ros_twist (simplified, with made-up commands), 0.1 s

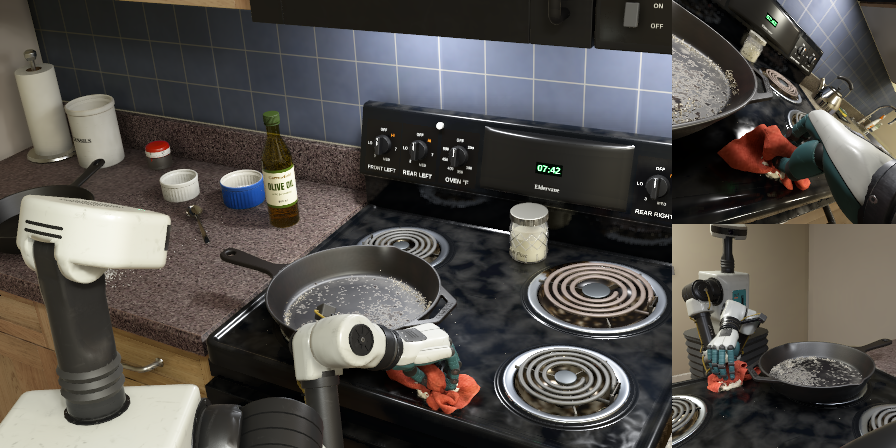R 426 -368 935, 21 -26 -94, 52 -79 33, 3, tips 16 34 125, 22 51 126, 4 53 126, -13 48 122, -27 49 110. Camera -713 -348 1801, 88 9 -46, 5 -99 -9

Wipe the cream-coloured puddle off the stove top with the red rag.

twist: {linear: {x: 0.015, y: -0.001, z: -0.009}, angular: {x: 0.00, y: 0.00, z: 0.00}}
gripper: {position: 0.000}
thumb: {thumb_x: 0.000, thumb_y: 0.000, thumb_z: 0.000}
index: {index_x: 0.000, index_y: 0.000, index_z: 0.000}
middle: {middle_x: 0.000, middle_y: 0.000, middle_z: 0.000}
ring: {ring_x: 0.000, ring_y: 0.000, ring_z: 0.000}
little: {little_x: 0.000, little_y: 0.000, little_z: 0.000}
